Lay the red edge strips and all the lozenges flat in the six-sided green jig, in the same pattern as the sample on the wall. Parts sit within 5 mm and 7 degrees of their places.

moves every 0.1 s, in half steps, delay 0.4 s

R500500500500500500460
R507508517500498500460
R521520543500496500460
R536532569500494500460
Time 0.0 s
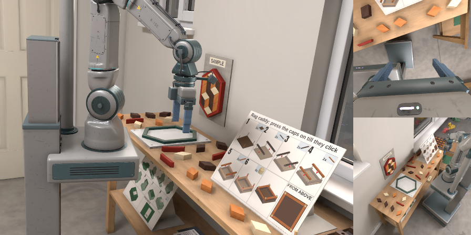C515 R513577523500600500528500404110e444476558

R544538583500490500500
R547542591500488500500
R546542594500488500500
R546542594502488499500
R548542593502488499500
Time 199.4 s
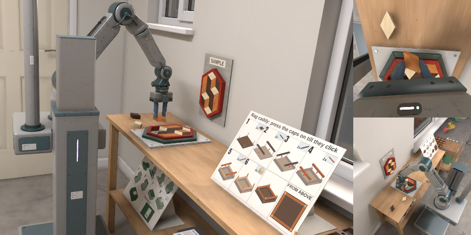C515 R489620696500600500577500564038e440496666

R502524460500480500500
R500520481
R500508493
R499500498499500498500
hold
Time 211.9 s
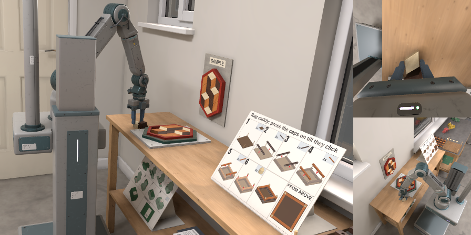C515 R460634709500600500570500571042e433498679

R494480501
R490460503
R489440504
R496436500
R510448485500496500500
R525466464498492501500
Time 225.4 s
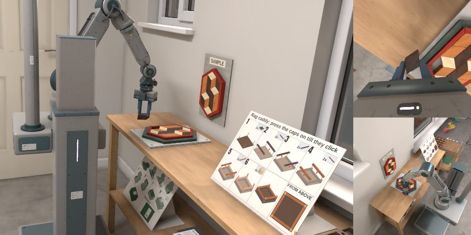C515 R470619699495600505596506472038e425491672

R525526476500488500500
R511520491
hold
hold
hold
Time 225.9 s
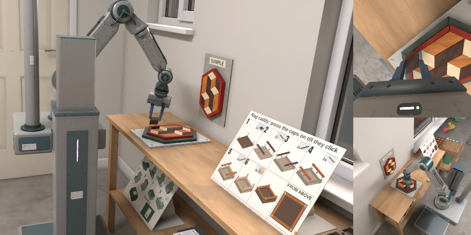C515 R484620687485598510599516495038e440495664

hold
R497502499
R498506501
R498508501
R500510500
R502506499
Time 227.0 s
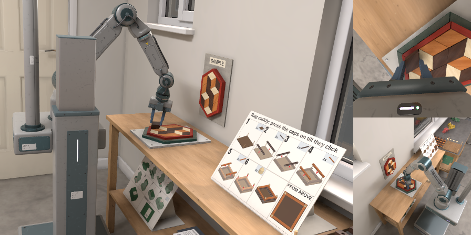C515 R486625685485598509599516499038e444498664

R498506501495500491500
R498506501494500490500
R498508501494500490500
R498508501494500490500
R499508498496500493500
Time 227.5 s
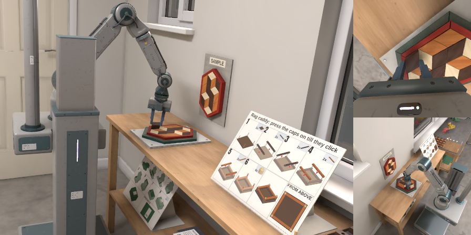C515 R486626685490599506599510498038e442497666

R498508501497500495500
R500508500
R500508500496500498508
R500506500
R498504501499500498510
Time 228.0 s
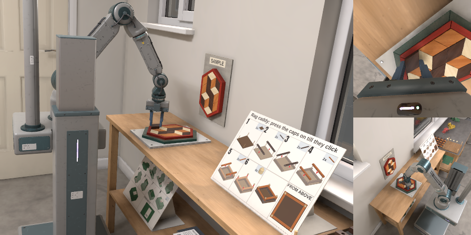C515 R486628685498600502600502498038e439497670

R500502500500500500507
hold
hold
hold
hold
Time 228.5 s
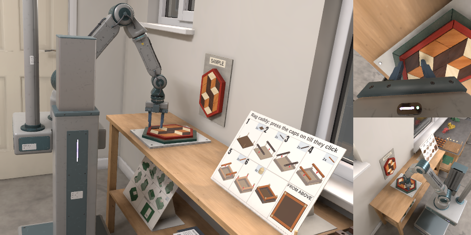C515 R485630685500600500600500498048e439498672

hold
R500488500
R500472500502500499540
R501444497502500499540
R501418495500500500528
R508402493
R512398488
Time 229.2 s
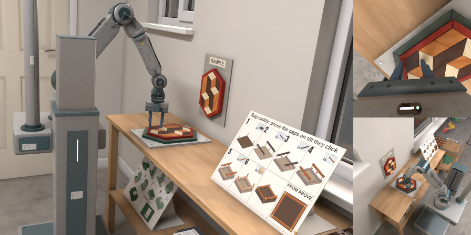C515 R486629685500600500600500498045e439498672

R522402478
R528408469
R540426458
R547444454
R545468455
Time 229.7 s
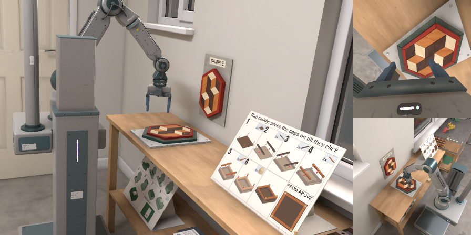C515 R487609683500600500600500498091e427488664

R535486465
R520498479
R508500493
hold
hold
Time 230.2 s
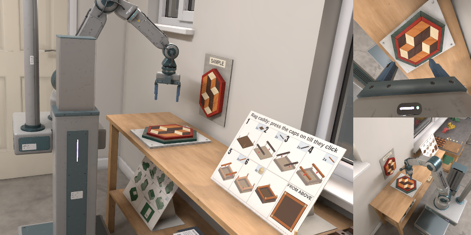C515 R498591672500600500600500498091e425485657

hold
hold
hold
hold
hold
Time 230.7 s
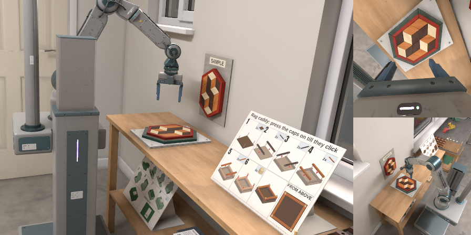C515 R499591671500600500600500498091e426486657

hold
hold
hold
hold
hold
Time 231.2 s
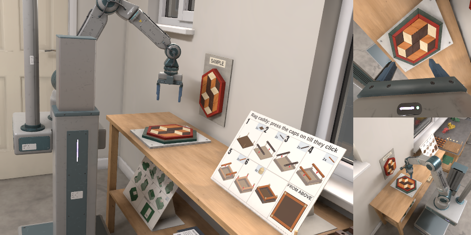C515 R499591671500600500600500498091e426486657

done
